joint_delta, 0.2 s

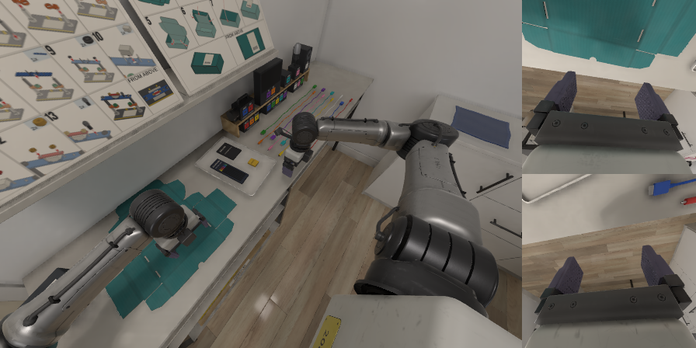R joints -9 80 2 123 78 -90 32, 353 -458 141, 0 0 -100, 0 -100 0, 94. L joints 80 13 -87 102 81 -93 88, 447 -36 164, 0 0 -100, 0 -100 0, 94. Torso joints 390. Base. Head -52 56. Camera 204 -57 667, 35 -45 -83, -79 -62 0

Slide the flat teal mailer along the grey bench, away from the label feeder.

R510498489502499499504500 L500504500503500499499500 B500482500
